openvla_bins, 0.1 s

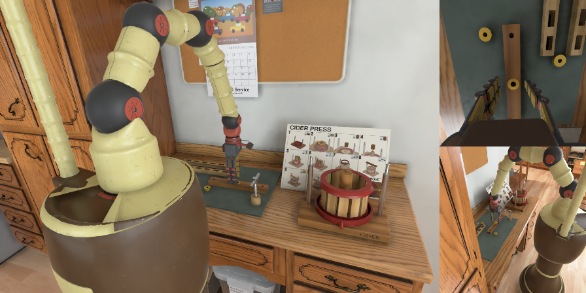R 73 140 1267, 8 92 39, 40 -39 83, 60. Base. Camera 699, -9 -92 -39

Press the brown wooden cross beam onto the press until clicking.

130 130 129 128 128 128 116 128 128 128
